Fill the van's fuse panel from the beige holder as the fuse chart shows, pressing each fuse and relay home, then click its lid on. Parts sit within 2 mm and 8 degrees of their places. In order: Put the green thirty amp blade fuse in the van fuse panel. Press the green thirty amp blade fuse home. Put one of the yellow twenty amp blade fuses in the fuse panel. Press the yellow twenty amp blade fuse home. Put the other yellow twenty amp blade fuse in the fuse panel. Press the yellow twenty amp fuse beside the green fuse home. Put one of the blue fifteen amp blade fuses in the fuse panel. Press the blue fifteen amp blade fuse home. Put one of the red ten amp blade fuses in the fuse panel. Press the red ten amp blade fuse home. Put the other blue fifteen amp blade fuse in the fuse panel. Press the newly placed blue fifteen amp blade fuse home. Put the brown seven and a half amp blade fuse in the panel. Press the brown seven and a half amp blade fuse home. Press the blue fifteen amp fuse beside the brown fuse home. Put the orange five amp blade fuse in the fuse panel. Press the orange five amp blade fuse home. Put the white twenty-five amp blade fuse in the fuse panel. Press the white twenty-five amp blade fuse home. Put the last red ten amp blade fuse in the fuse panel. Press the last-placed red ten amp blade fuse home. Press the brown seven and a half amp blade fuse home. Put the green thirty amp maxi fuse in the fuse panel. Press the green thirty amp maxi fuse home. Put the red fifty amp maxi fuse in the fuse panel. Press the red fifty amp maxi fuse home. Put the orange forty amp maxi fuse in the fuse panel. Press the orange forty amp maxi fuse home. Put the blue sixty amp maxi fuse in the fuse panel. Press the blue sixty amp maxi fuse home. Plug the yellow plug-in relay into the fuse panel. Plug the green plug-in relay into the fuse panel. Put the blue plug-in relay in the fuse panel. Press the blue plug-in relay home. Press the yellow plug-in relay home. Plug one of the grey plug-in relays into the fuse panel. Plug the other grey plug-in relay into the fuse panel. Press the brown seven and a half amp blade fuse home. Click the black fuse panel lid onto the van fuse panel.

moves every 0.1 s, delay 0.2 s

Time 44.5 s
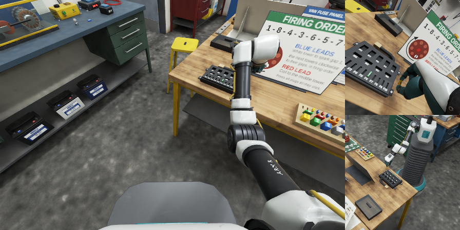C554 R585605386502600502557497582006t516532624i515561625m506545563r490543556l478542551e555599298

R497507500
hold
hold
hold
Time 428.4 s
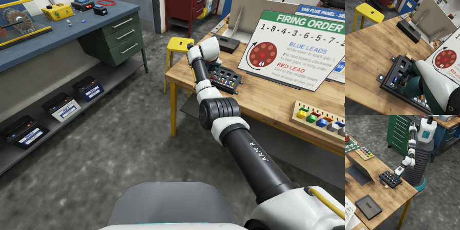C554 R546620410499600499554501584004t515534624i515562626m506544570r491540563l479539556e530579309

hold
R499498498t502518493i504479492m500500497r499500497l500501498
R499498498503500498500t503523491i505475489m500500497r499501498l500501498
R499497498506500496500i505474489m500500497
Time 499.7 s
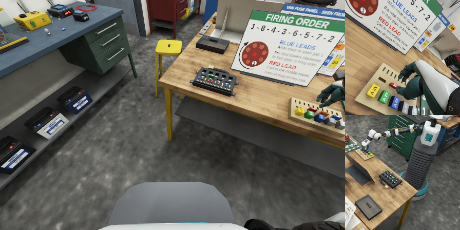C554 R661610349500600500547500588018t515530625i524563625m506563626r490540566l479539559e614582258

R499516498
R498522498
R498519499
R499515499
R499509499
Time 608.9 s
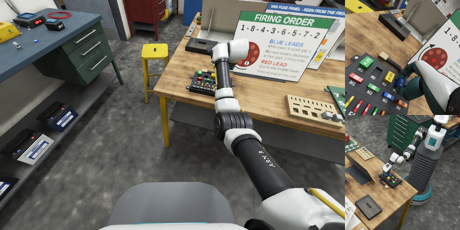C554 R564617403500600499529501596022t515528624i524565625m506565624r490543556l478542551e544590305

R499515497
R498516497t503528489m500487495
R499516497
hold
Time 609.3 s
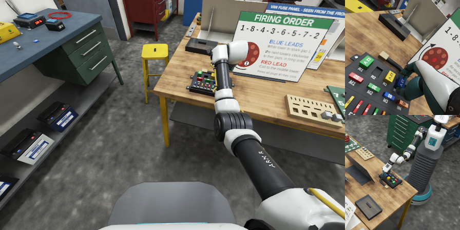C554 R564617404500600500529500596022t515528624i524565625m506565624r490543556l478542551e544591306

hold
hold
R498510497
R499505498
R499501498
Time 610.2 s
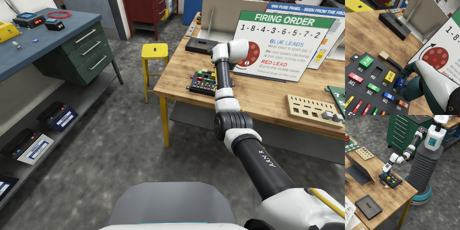C554 R564617403500600498530502596022t515528624i524565625m507565624r490543556l478542551e544590305

R498491497
hold
R499499499499500500500
R500501500
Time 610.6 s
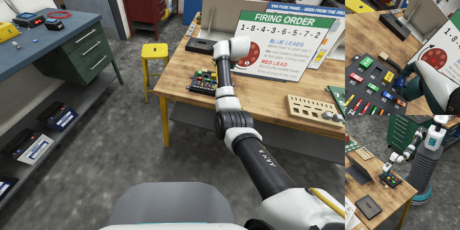C554 R563614402500600497529503596022t515528624i524565625m507565625r490543556l478542551e544589305

R500501500
R499501499
R499501498
hold
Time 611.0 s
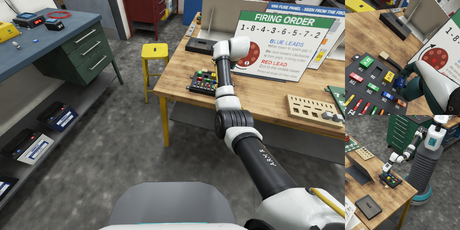C554 R564616403499600496529504596022t515528624i524565625m507565625r490543556l478542551e544589306

hold
hold
R499496499
R499494499
R499494499501501500500
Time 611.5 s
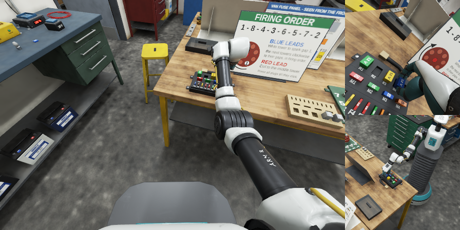C554 R564616402499600496529504596022t515528624i524565625m507565625r490543556l478542551e544589305

hold
R499499499
R499501499501500500500
R499502499
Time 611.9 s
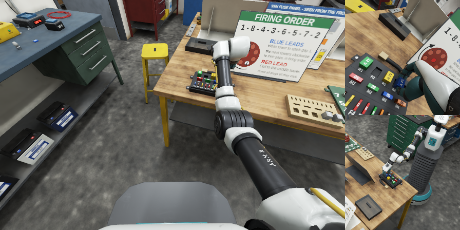C554 R564615403499600497530503595022t515528624i524565625m507565625r490543556l478542551e544589305

hold
R499499499
hold
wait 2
R499496498
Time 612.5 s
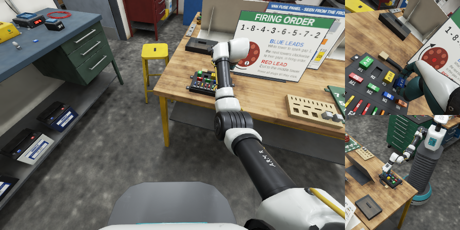C554 R564616403499600498530502595022t515528624i524565625m507565625r490543556l478542551e544590305

R499494498
R499494498502501499500
R498496498504502498500
R498499498503502499500
R499500499
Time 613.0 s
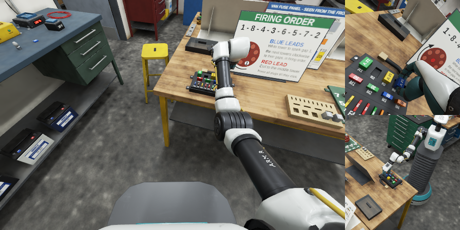C554 R564615402500600500531500595022t515528624i524565625m507565625r490543556l478542551e543591304

R500501499
R499502499
hold
hold
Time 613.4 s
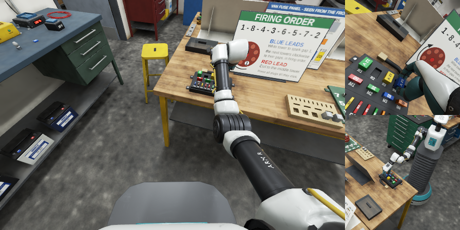C554 R564616403500600502532498595022t515528624i524565625m507565625r490543556l478542551e543592304

hold
R499502498
R499504498
R499506497
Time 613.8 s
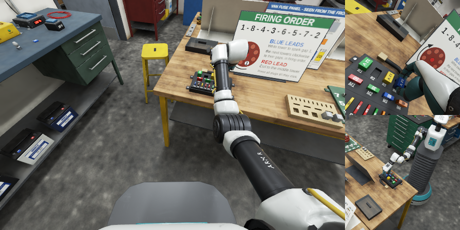C554 R564616403501600502532498595022t515528624i524565625m507565625r490543556l478542551e543592304

R498507497
hold
R498506498
R499506498499500500500
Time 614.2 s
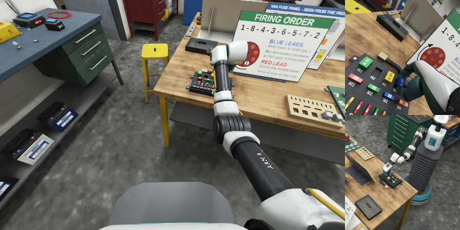C554 R564616403501600502532498595022t515528624i524565625m507565625r490543556l478542551e543593304

hold
hold
R499503498
R499501498
R499499498
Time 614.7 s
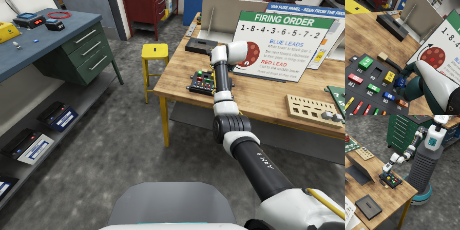C554 R564616403501600502532497595022t515528624i524565625m507565625r490543556l478542551e543593304

R499498498t503521494i498490497m499489496
Rt501507499i499497500m500496499
R499498498t500499500i500501500m500501500
Rt500497500i501503500m500503500
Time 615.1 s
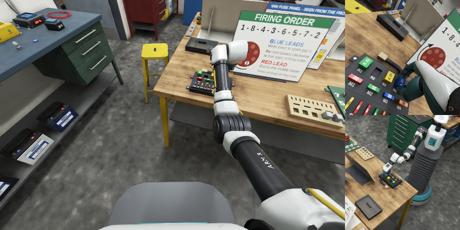C554 R564616403501600502532498595022t515528624i524565625m507565625r490543556l478542551e543592304

Rt500496500i500505500m500505500
Ri500504500
Rt500498500i500502500
Rt500498500r500498504l501499504
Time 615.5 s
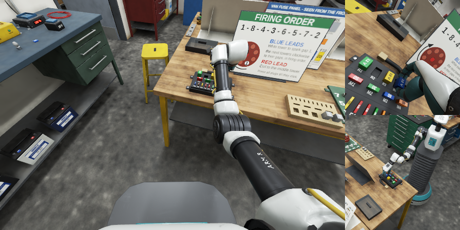C554 R564616402501600501532499595030t514524624i524570625m507570625r490543556l478542551e543592304

Rr500499503l500499503
Ri500501500r500498507l501498506
Rr500499504l500499503
Rt501500500r500500504
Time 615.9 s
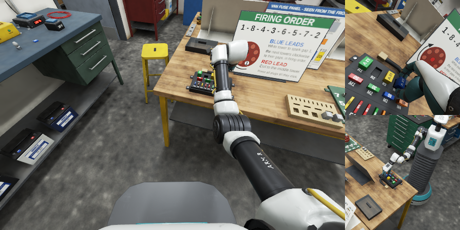C554 R564616402501600501532499595034t514522624i524571625m507571625r490542558l478541553e543592304

Rr500500502l501500502
Rr500500502l501500502
R499494499r500500502
R499488499l500500502
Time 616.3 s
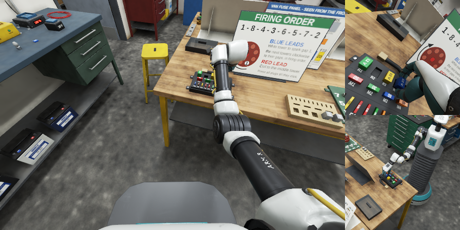C554 R564616402501600501532499595034t515522624i524572625m507571625r490541564l478539557e543592304

R499483499r500499501
R499484499499499500500
R499487499498498500500r500499501
hold
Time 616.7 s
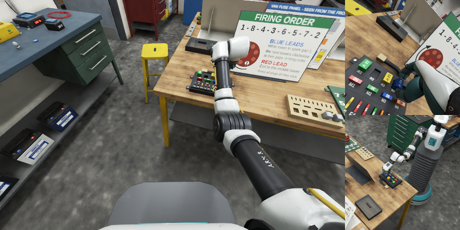C554 R564612402501600501532499595034t515522624i524572625m507571625r490541566l478539559e543591304

hold
hold
Rt500504500i500495500m500496500
hold
Rt500504500i500495500m500496500
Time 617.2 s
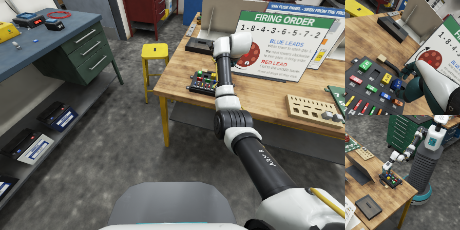C554 R564610402500600499530500595034t515522624i524572625m507571625r490540566l478539560e543589306

Rt500504500i500495500m500495500
Ri500495500
Rt500504500i500495500m500495500
Rt500504500i500495500m500495500
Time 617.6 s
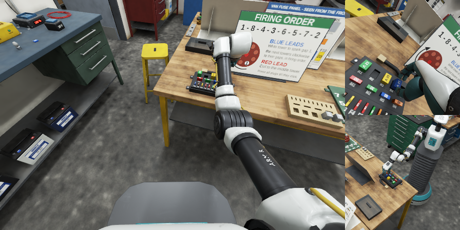C554 R564610402500600499530500595022t515527624i524565625m507565625r490540566l478539560e543589306

Rt500504500i500495500m500495500
Rt500504500i500495500m500495500
Rt500504500i500495500m500495500
Rt499504500i500495500m500495500
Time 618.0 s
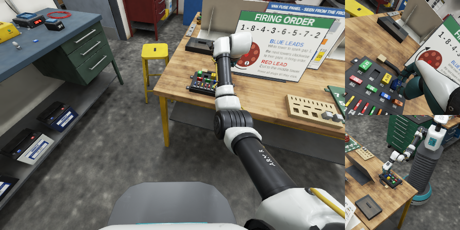C554 R564610402500600499530500595013t515531624i524559625m507560625r490540566l478539560e543589306

Rt499504500i500494500m500495500
Rt500504500m500495500
Rt500504500
R499499499t500504500
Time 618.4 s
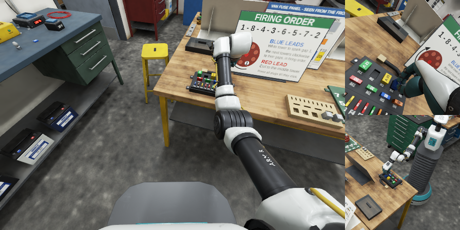C554 R564610402500600499530500595001t515536624i524552626m507553625r490540566l478539560e543589306

R499500499t500504500
R499501499t500502499i499499499m499499499
Rt501506498i499497499m499497499r500500498l501500499
Rt501510496i498495498m499495497r500500497l501500497
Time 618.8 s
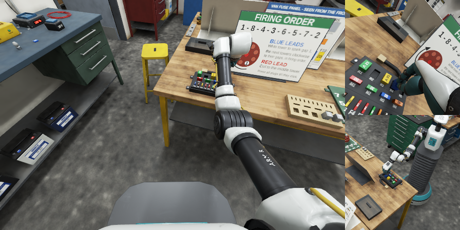C554 R564611402500600499530500595000t515540625i524550626m507551625r490540566l478539560e543589305

Rt500504499i499498499m500498499
Rr500500497l501500497
R499499499r500500497l500500498
R499502499r500501498l500501498
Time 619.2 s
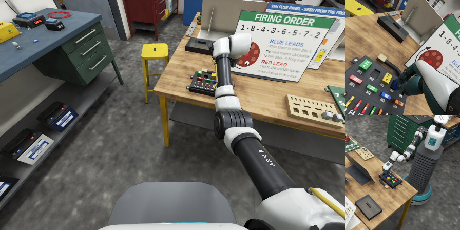C554 R564611403500600499530500595000t515541624i523550625m506550625r490540563l479539557e543589305

R499506498
R499509498r500501499
R499512498t501507498i499496499m500497499
R499515498t501511496i499495498m500495498r500501498l500500499
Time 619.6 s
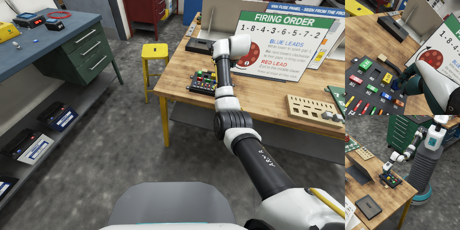C554 R564612403500600500530500595000t515541624i523550625m506550625r490541561l479540555e543590305

R499517498r500501497l500501498
R499517498
Rr500501498l500501498
Rr500501498l500501498
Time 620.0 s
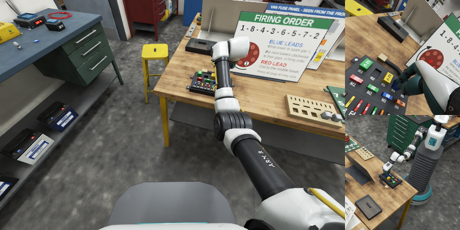C554 R564613404501600501530499595000t515541624i523549625m507549624r490542558l478541553e544590306

hold
hold
R500511499
R500507499
R500504499
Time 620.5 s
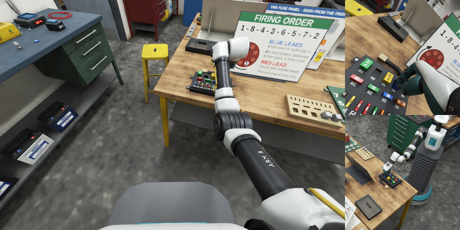C554 R564613404500600501530499595000t515541624i523549625m507548624r490543556l478542551e544590306

R500502499
R501501499
R501502499
R501504498
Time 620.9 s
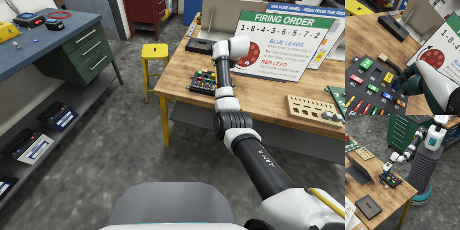C554 R564613403500600500530500595000t515541624i523549624m507548624r490543556l478542551e543590306

R501507498
hold
hold
R500504498
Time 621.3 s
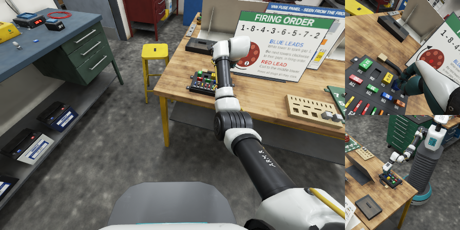C554 R564613403500600500530500595000t515541624i523549625m507548624r490543556l478542551e544590306

R499500498
R499496499
R501492498
R508491496
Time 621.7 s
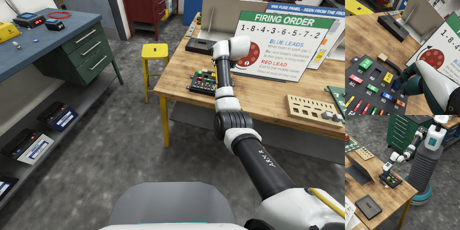C554 R564613403500600499530500595000t515541624i524549625m507548624r490543556l478542551e543590305

R516492493
R525497491
R530499491
R530500492
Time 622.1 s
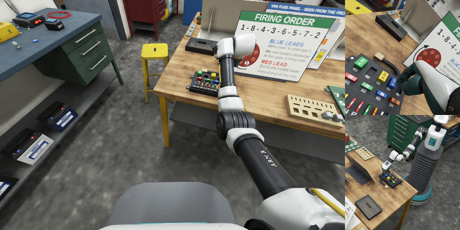C554 R570611401501600500530500595000t515542624i524549625m507549625r490543556l478542551e547590305

R525499493
R518499494
R512499495t500502500i500499500m499500500r499501499
R505499497t500502499r500500501l501499501
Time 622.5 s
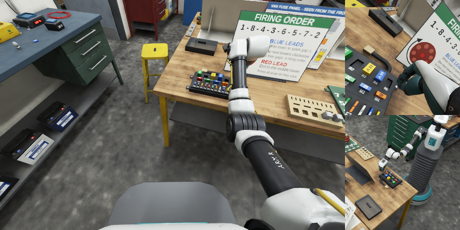C554 R580611399500600500530500595000t515542624i524549625m507549625r490543556l478542551e554591303

Rr500499502l501499502
Rr500499503l501499503
R499498499t500503499i499498499m500499499r500499503l500499502
hold
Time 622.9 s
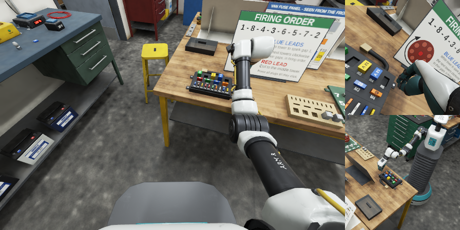C554 R582612398500600500530500595000t515541624i524550625m506549625r490542558l479541552e555591303

R494496500l500499501
R484494501
R472491504
R463488505
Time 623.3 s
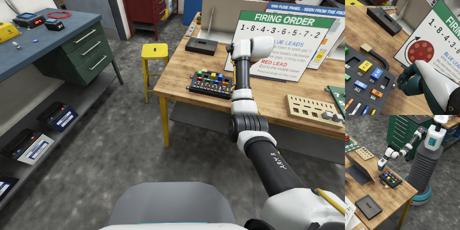C554 R579611398500600499530500595000t515541624i524550625m506549625r490541560l478540555e554591303

R462487506
R466489505
R473492503
R480493502
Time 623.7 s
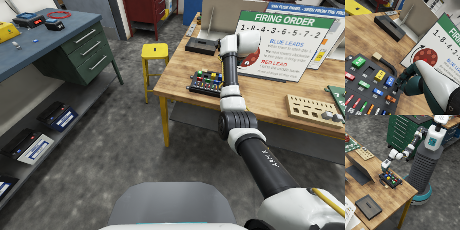C554 R566607401501600500530500595000t515541624i524550625m506549625r490541560l478540555e545589306

R488494501
R494496500
hold
R499499499
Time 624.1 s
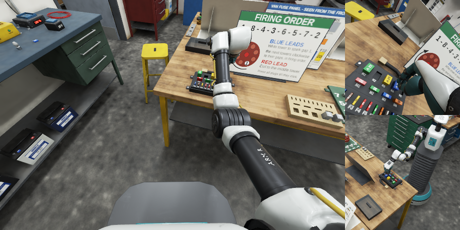C554 R560605402501600500530500595000t515541624i524550625m506549625r490541560l478540555e541588306

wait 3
R503504499501500502500
R506510499501500503500
R508513499501500503500
R507511499501500503500
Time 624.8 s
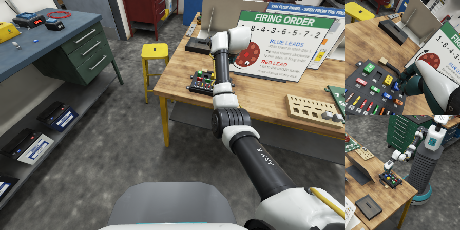C554 R561607402499600500530500595000t515541624i524550625m506549625r490541560l478540555e543589306

R504509499501500502500
R501507498
R499504499
R500502499
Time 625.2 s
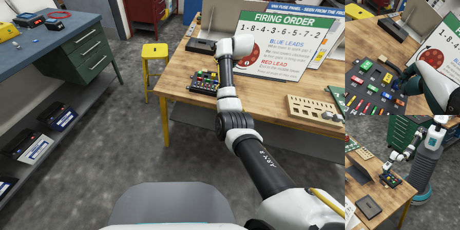C554 R563612402495600501530500595000t515541624i524550625m506549625r490541560l478540555e545591304

R500501499
R501502498
R501503498
R501505498t501505498m500499500r500500501
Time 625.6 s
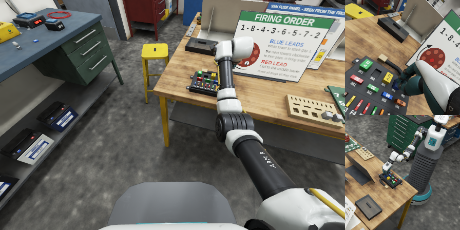C554 R564613402495600501530500595000t515541624i524550625m506549624r490541560l478540555e545591304

Rt501509497i499496499m500497499r500500499
Rt501511496i499495498r500501498l501501498
Rm500497499
Rt501510497r500501497l501501498
Rl500501498
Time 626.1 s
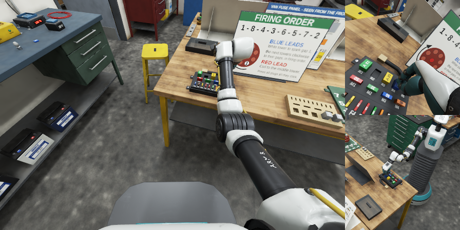C554 R564613403495600502530499595000t515541624i524549625m506548624r490542559l479541553e545591305

R500503498
R499501498500500501500r499501499
R499499498500500502500
R499497498500500503500
hold
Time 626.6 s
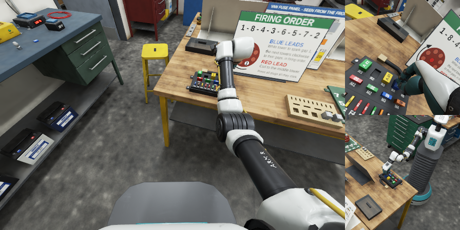C554 R564613403495600502530500595000t516542624i524549625m506548624r490543557l479542551e546591305

R497497499501500501500r500500499
R496498500
R496499500
R498502499
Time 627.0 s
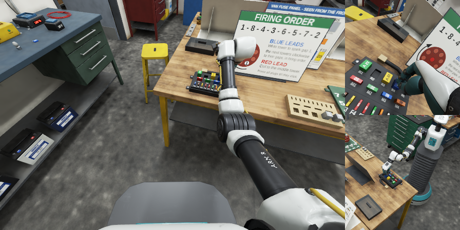C554 R564613402492600502530500595000t516542624i524549625m506548624r490543556l478542551e546592304

R499504498
R499505498
R500505497t500502499i499499500m500500501l500500499
R501506497t500506498i498497499m500499500r500500501l500500501
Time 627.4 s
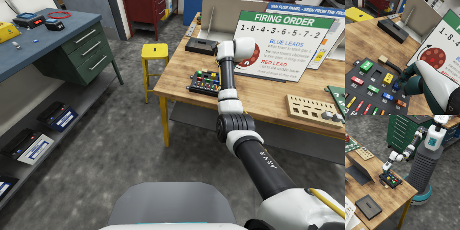C554 R563613403492600503530499595000t516542624i524549625m506548624r490543556l478542551e546592304

Rt501510496i498495498m500497499
R500506498l500500501
R500506498r500500499
Rl500500499
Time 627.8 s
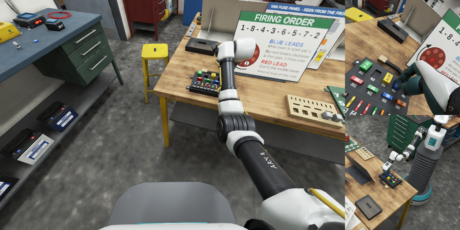C554 R564613403492600503530499595000t516542624i524549625m506548623r490543557l478542552e546592304

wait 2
R499503498i498495498m499497499r500501500
R499500499t500511496
R498497499498500497500
R498494499498500495500t501511496
R497493499498500494500l501500500
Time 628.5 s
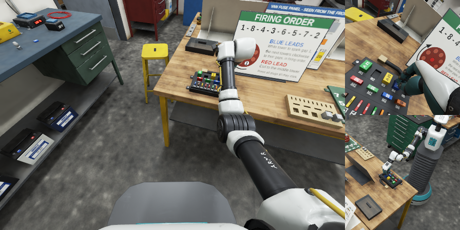C554 R564613403492600503530500595000t515542624i524549625m506547624r490543556l478542551e546591304

R497493499499500494500
Rt500503499i500502500m500504500r500499502l501500501
Rt500489501i501514501m501516501r500499503l501499503
Rt500479501i500522501m500520501r500498508l501497506
